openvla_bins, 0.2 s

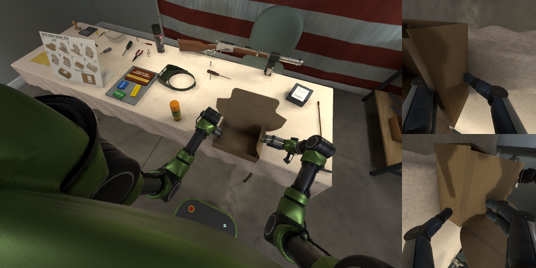R 343 42 807, -70 -16 69, -60 -39 -70, 60, tips 0 -39 145, 12 38 146, -12 38 147. L 87 -2 926, 44 40 81, -81 -21 55, 3, tips 0 -2 142, 12 -23 144, -12 -22 146. Base. Head 24 60. Camera 1563, 0 -50 -87

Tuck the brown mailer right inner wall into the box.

123 129 136 133 140 125 122 128 128 128 128 128 128 128 128 128 128 128 128 128 128 128 1 128 128 128 128 128 128 128 128 128 128 128 128 128 128
